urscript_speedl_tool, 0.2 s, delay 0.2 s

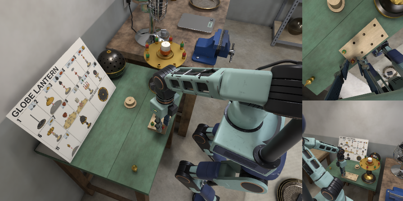R 46 748 449, 0 100 0, 71 0 70, 32. Camera 799, 0 79 61, 100 0 0

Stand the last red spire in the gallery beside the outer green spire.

speedl(in_tool([-0.002, 0.001, 0.002, 0.00, 0.00, 0.00]), a=5)
rq_move(196)
